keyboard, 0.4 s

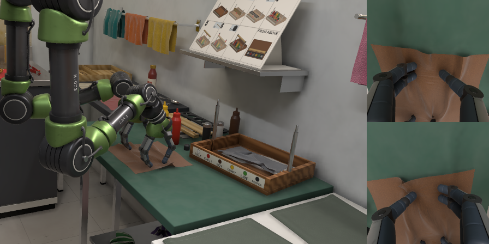R -40 514 1249, 0 100 0, -86 -1 -51, 42, tips 0 -31 146, 12 27 146, -12 27 146. L -124 515 1391, 0 100 0, 86 1 52, 43, tips 0 31 146, 12 -30 147, -12 -30 147. Base. Camera 532, 3 28 96, 100 -10 0

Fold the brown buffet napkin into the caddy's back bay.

R> a3 f2 s1 z5 thumb 0 -2 0 index 0 2 0 middle 0 2 0 L> a2 r2 s1 z8 thumb 0 2 0 index 0 -1 -1 middle 0 -2 0
